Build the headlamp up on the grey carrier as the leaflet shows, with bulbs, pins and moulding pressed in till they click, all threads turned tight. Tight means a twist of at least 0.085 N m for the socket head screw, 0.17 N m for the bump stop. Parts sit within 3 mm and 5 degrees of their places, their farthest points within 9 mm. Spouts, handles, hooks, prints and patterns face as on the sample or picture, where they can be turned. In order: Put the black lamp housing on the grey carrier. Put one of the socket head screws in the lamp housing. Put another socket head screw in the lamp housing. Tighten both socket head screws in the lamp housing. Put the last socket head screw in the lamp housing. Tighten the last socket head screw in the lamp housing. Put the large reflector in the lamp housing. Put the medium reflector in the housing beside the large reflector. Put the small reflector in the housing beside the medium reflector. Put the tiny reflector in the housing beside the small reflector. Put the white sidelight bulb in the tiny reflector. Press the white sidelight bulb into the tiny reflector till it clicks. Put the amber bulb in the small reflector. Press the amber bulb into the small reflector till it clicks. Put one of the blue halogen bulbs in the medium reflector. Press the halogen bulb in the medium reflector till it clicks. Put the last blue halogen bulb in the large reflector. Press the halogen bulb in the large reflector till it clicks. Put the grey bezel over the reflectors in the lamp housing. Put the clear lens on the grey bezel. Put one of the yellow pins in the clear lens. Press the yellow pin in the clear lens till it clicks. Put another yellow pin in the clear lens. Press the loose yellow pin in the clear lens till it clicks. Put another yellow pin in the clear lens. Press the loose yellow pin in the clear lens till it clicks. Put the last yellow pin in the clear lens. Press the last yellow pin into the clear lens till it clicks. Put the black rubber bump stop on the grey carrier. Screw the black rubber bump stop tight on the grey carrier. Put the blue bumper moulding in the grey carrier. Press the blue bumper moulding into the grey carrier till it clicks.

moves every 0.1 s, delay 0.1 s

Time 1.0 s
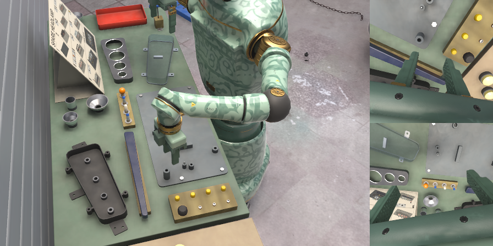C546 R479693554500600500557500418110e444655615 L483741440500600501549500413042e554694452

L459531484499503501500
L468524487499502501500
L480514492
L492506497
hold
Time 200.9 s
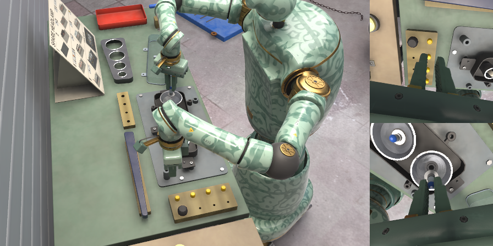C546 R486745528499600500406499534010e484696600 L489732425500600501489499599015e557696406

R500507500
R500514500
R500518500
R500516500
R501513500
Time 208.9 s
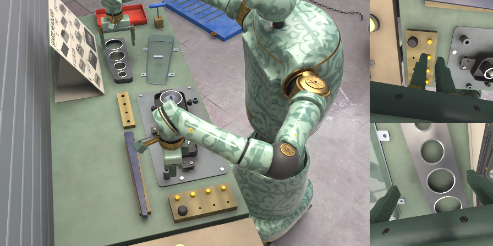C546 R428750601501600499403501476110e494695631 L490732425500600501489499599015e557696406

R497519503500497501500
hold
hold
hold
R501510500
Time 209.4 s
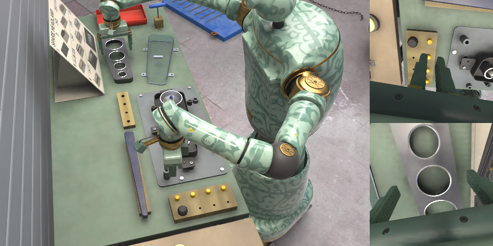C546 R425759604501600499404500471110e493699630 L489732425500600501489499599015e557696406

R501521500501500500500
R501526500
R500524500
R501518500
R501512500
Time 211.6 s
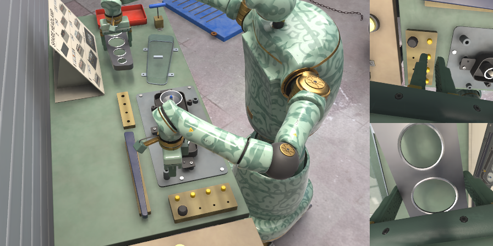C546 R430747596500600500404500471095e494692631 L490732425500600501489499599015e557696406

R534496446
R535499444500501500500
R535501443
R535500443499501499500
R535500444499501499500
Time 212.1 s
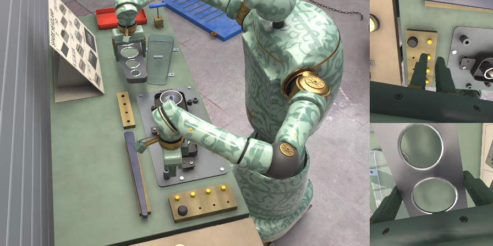C546 R448745569499600501404500473095e491692625 L489732425500600501489499599015e557696406

R536500444
R536500443
R535500443499501500500
R536500444
R536500444500501499500
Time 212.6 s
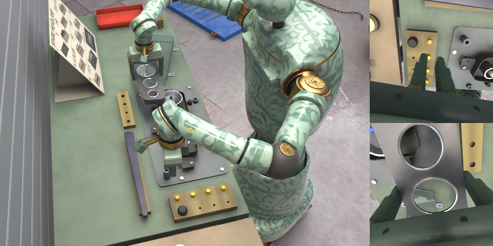C546 R467745540500600501403500474095e486692607 L489732425500600501489499599015e557696406

R535500444e493506450
R535500444e496507449
R535501445499501500500e500505450
R533503448
R526507460
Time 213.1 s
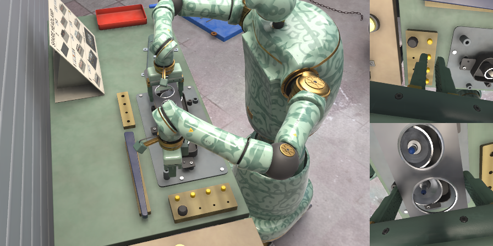C546 R485746512501600501403501476095e485694581 L489732425500600501489499599015e557696406

R517510474
R508508488
hold
hold
hold
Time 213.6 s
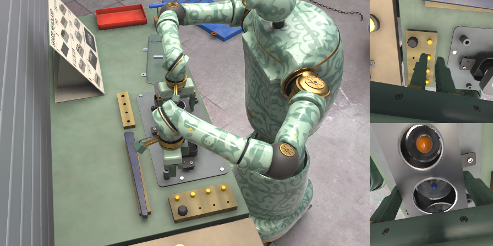C546 R492749502501600501403501476095e486696574 L489732425500600501490499599015e557696406

R500508501
R500517501500501500500
R500520501
R500517501
R500513500
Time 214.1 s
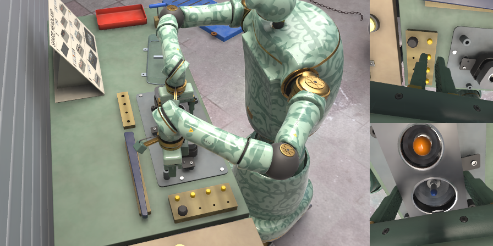C546 R492755502501600501403501477095e486699574 L489732425500600501489499599015e557696406

R500510500499500501500
R501506500
hold
hold
R500501500500500500511
hold
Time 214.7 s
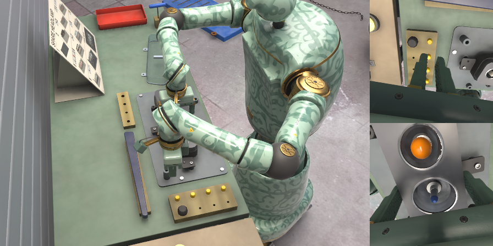C546 R492759502500600500403500477095e486702574 L490732425500600501489499599015e557696406

hold
R501499501
R501497501
R501490500
R500481501500501500500
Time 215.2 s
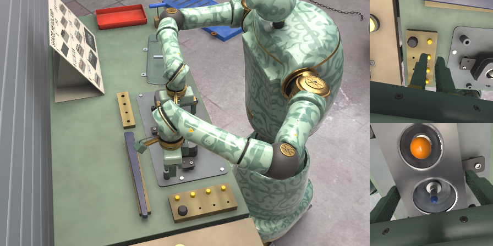C546 R492759502500600500403500477106e486701574 L490732425500600501489499599015e557696406

R500471505500506500500
R498466513500513500500
R494475532500521500500
R490488551500528500500e495501549
R488497561500531499500e497508559
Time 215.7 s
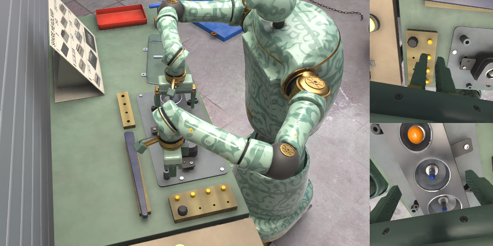C546 R490746511500600500400500499106e484695587 L490732425500600501489499599015e557696406

R488499564500532499500e501510562
R489501564501531500500
R488500564501531500500
R488500563501531500500
R488500564501532500500
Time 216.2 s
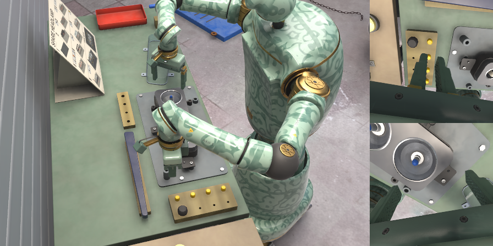C546 R483746540500600499412500548106e486699613 L489732425500600501490499599015e557696406

R488500564501532500500
R488500564501531499500
R488500564501531499500
R488501564501531500500
R488503564501532500500
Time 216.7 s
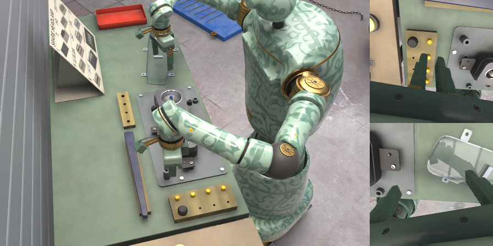C546 R475745576500600500457501590106e503701645 L489732425500600501489499599015e557696406

R489505560501530500500
R491511546501525500500
R494515530501518501500
R497511514501509501500
R500504505501503500500
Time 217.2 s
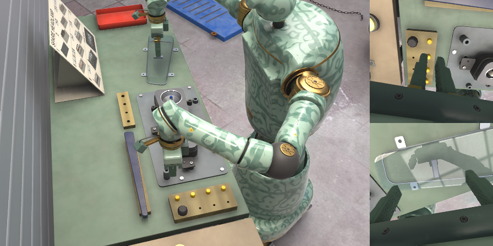C546 R471750598500600500497500600106e514704655 L490732425500600501489499599015e557696406

hold
hold
R500510499500500500460
R500521499499499500460
R500525500499499500460
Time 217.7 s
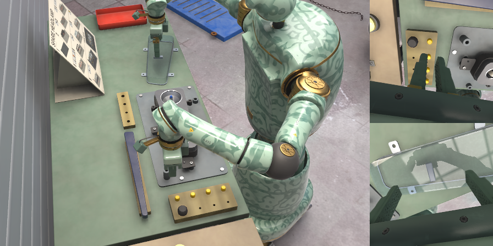C546 R470753599500600500500500600091e515705656 L490732425500600501489499599015e557696406

R500523500500500501460
R500518500500500501466
R501512500
R501505501
hold
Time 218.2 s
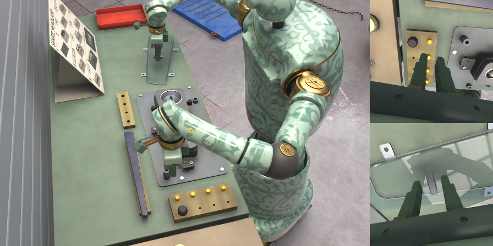C546 R470763599500600500499500600032e516708656 L489732425500600501489499599015e557696406

R500500500
hold
hold
R501499500
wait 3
R500500500500500500475
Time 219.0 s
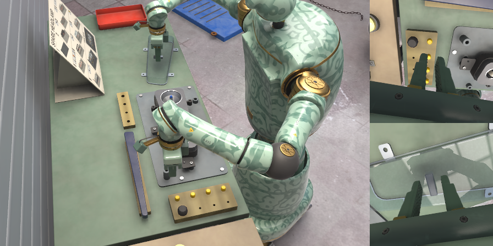C546 R470763599500600500499500600032e516708656 L490732425500600501489499599015e557696406

hold
hold
hold
R501495500
R501486500500500500496
R500472500
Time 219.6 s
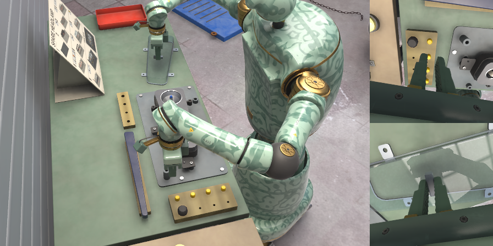C546 R470762599500600500499500600011e516707656 L489732425500600501489499599015e557696406

R500460499500499500500
R502451493500497500500
R504447481500496500500
R507455465500496500500
R510473450500496500500
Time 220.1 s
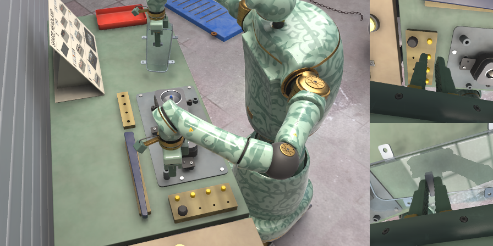C546 R471742596499600499496501600011e513702654 L489732425500600501489499599015e557696406

R513489440500496500500
R513497437500496500500
R513499437500496500500
R513500436500496500500
R514500436499496500500
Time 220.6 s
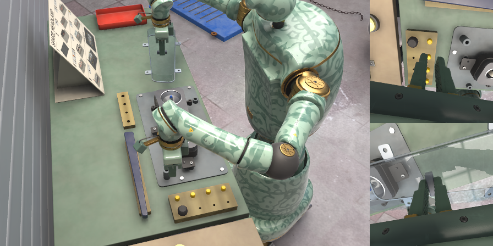C546 R478735564499600500488500599011e492698629 L489732425500600501489499599015e557696406

R514500436499496500500
R513499436499496500500
R513500436499496500500
R513500436499496500500
R513500436499496501500
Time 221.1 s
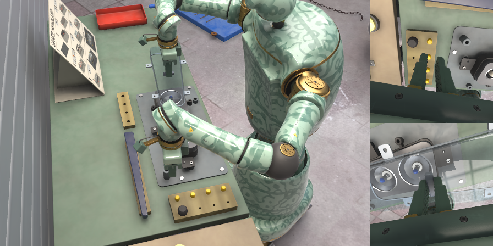C546 R485735531500600500481500598011e484697598 L489732425500600501489499599015e557696406

R513500436499496501500
R512502438499496501500
R511506446499496500500
R508510460
R505510477499499501500
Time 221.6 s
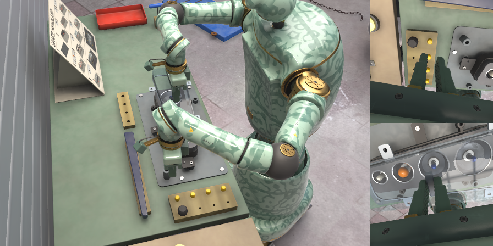C546 R492736503500600500475500597011e486696574 L489732425500600501489499599015e557696406

R501506491
R500502498500499500500
hold
R500499501500500500500
R500503501
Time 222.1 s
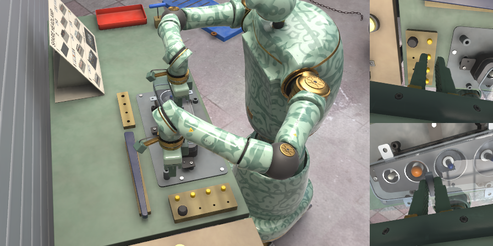C546 R493739496500600499473500596011e488697568 L489732425500600501490499599015e557696406

R500512501
R500518501501500500500
R500518501
R501514501
R501511501
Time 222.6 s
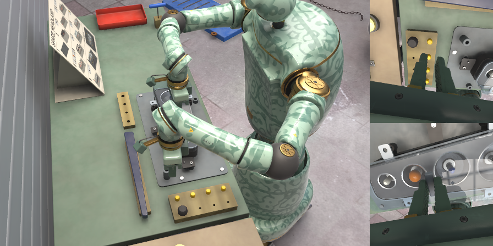C546 R493747497500600500473500596011e487702568 L489732425500600501489499599015e557696406

R501507500
R500503500
Re500505500
hold
hold
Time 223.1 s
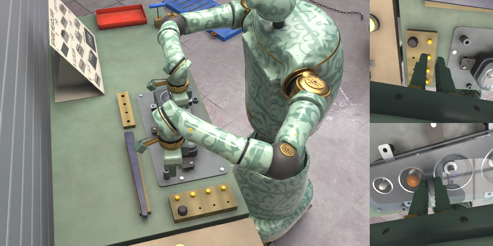C546 R493749497500600500473500596011e487705568 L490732425500600501489499599015e557696406

hold
R501500500500500500511 L501499500500500500516
hold
hold
hold
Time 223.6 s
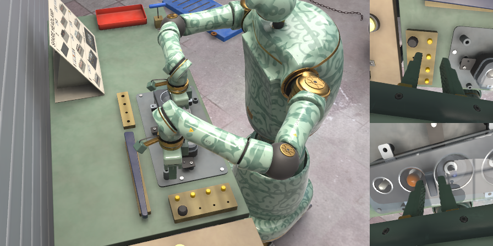C546 R493749497500600500473500596022e487705568 L490732425500600501490499599031e557696406

R501494501 L503501501
R500486501 L508504502
R499474504500499500500 L514507503
R498464509500497500500 L519509505
R496464523500495500500 L523511506
R493476541500494500500 L526513506
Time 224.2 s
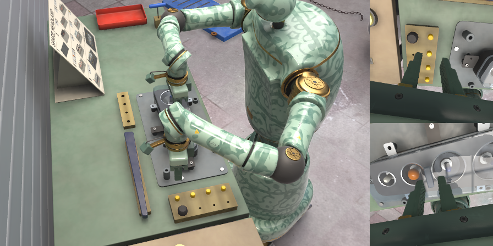C546 R492738499500600500471500596022e487696572 L496736426500600501490499599031e563698403

R489488555500493500500 L528514507
R487495560500493500500 L528514507
R488499561501493500500 L529514507
R489500561501492499500 L529514506500500500500
R488500561501492499500e508504557 L529515506
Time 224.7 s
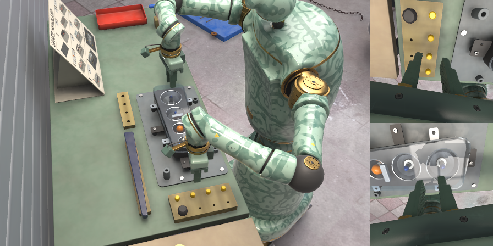C546 R485733528499600499459500591022e485693602 L510744430500600500489500599031e576702399

R488500561501493500500e513503557 L528515506
R488501561501493500500 L527515506
R489500560501493500500 L527515506
R488501561501493500500 L524516505
R488500560500493500500 L520515504
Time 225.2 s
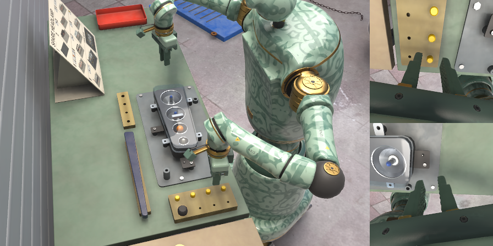C546 R479733559499600500447500585022e494694631 L524752433500600500489500599031e588704397

R490500552500494499500 L514513503
R492500540501495500500 L509511502
R495501526501497500500 L504508501
L502504500
R500500503
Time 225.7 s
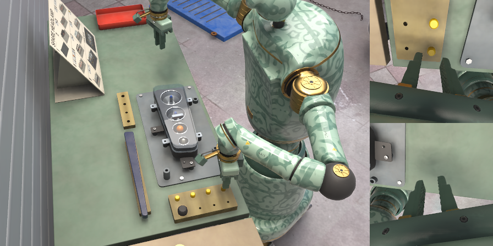C546 R474733579500600499441500580022e503694644 L529758434500600500489500599031e591705397

hold
hold
L499510500
L499521500
L500522500
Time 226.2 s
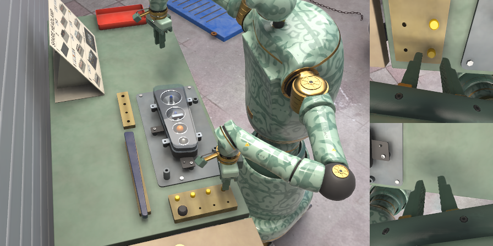C546 R474733580500600500440500580022e503694644 L529762434500600500489500599031e591706397

L500516500
L500508500
hold
hold
L501499500500500500469
hold
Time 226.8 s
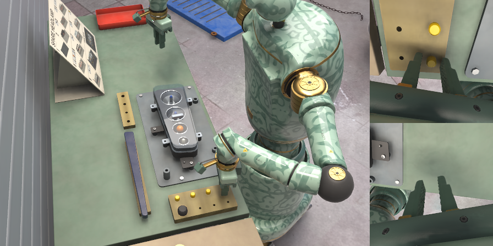C546 R474733580500600500440500580022e503694644 L529767434500600500489500599031e591707397

hold
hold
L500498500
L500491500
L500483500
L500477500
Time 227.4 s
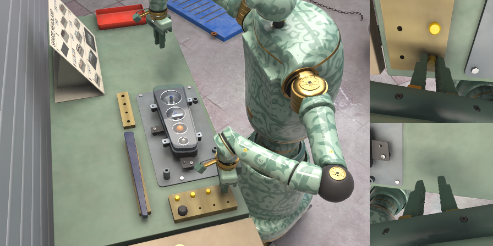C546 R474733580500600500440500580022e503694644 L529764434500600500489500599015e591707397

L500474502
L500466510500499500500
L500462522
L499471538500499500500e469488503
L499485552500498500500
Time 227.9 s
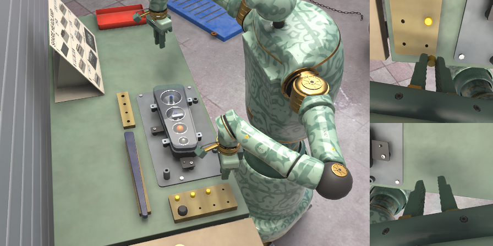C546 R474733580500600500440500580022e503694644 L529750438499600500488500599015e588704397

L499495558500498499500
L498499559
L492500559501499500500
L485500556501498500500
L472501548501498500500
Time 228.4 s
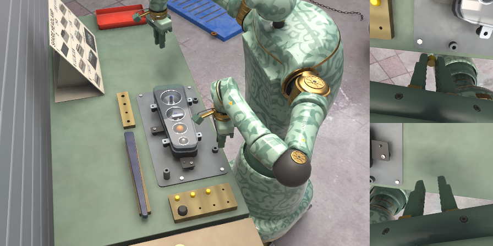C546 R474733580500600500440500580022e503694644 L525746469500600499486501599015e554697407

L463503539
L467509526501499501500
L478512515
L490509506
L496504502
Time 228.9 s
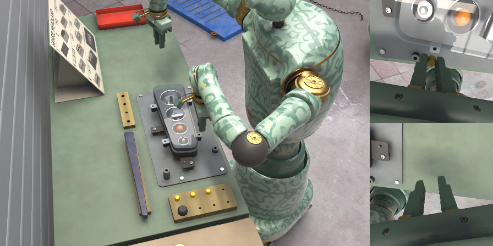C546 R474733580500600500440500580022e503694644 L511749483500600499484501599015e539699417

hold
hold
L501506500500499500500
L501513500500499499500
L501513500
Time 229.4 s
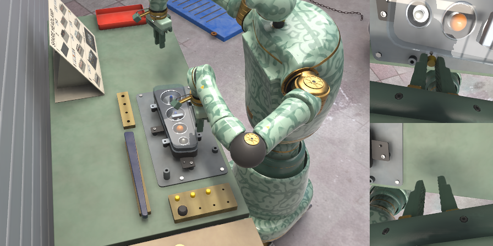C546 R474733580500600500440500580022e503694644 L510752484500600500483500599015e539701418

L501510501
L501508501
L501507500
L500505500
hold
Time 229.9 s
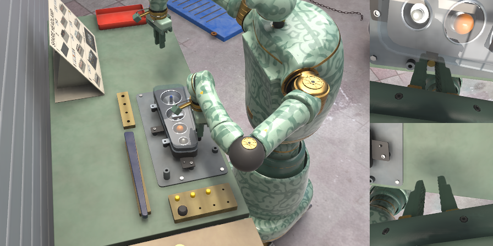C546 R474733580500600500440500580022e503694644 L511757484501600500483500598015e538704418

hold
L501500500500500500510
L501500500500500500508
hold
hold
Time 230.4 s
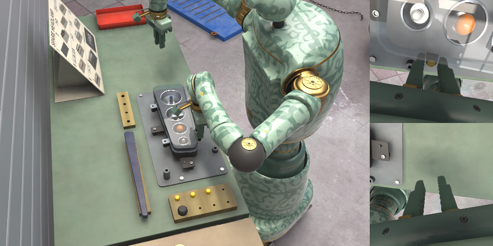C546 R474733580500600500440500580022e503694644 L511757484501600500483500599023e538704418

L500497500
L500494500
L500492500
L501492500
L500494500
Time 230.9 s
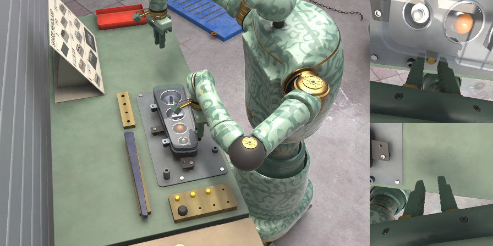C546 R474733580500600500440500580022e503694644 L511754484501600500483500599023e538703418

hold
hold
hold
L501499500500500500478
hold
hold
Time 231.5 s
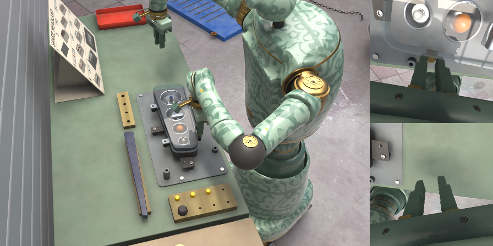C546 R474733580500600500440500580022e503694644 L511754484501600500483500599000e538702418

hold
L500501500
L500503500
L501504500
hold
hold
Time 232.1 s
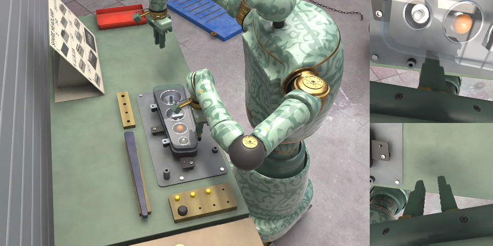C546 R474733580500600500440500580022e503694644 L510754484501600500483500599000e538703418

L501505500
L501509501
L501513500
L501516500
hold
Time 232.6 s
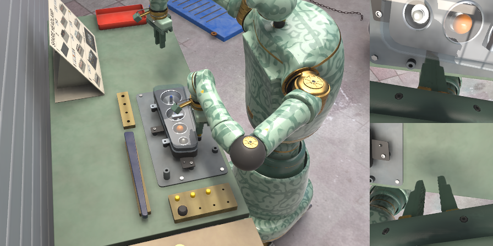C546 R474733580500600500440500580022e503694644 L510755484500600500483500598000e538703418

hold
L501508500
L501503500
L501501501
hold
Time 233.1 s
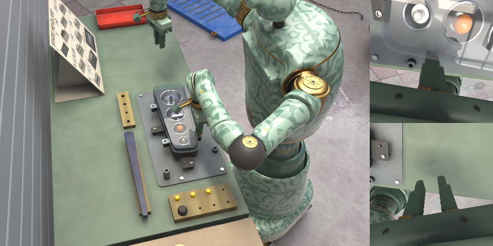C546 R474734580500600500440500580022e503694644 L510755484501600500483500599000e538703418

hold
hold
L500487499501500500530
L499473494
L493465478
L487468460
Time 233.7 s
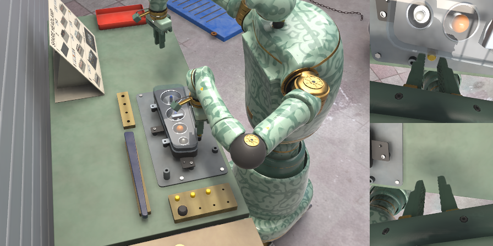C546 R474733580500600500440500580022e503694644 L510748482500600500483500599030e541697416

L483481446
L481493440499500500500
L481500437
L480501436
L480502436
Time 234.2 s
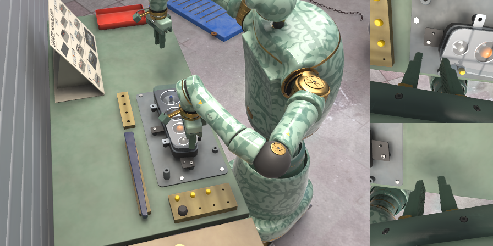C546 R474733580500600500440500580022e503694644 L501741453500600501483499599030e556699406

L481506439
L484521447
L487536457
L492540474
L497535490
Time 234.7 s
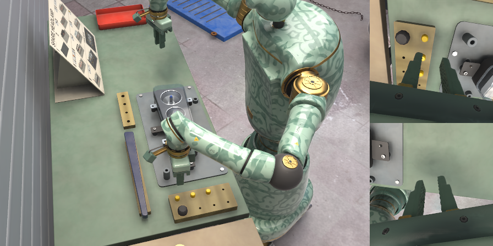C546 R474733580500600500440500580022e503694644 L494748427501600501483499598030e560705404

L500520499
hold
L500501500
hold
L500502500
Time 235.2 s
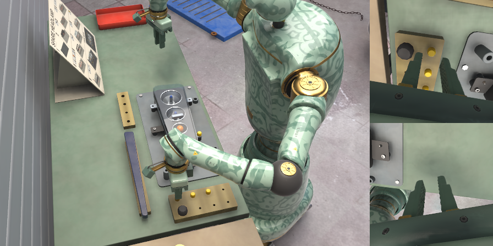C546 R474733580500600500440500580022e503694644 L493758425500600500483500598030e561710403

L500511500
L500521500
L500522501
L500515501500500501500
L501508500
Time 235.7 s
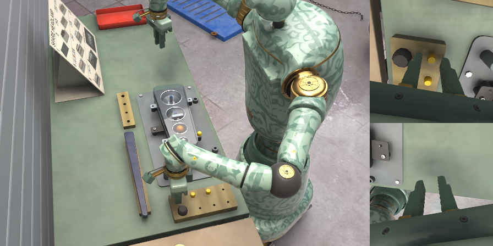C546 R474733580500600500440500580022e503694644 L492765424500600500483500598030e561714404

hold
hold
hold
L500498501
hold
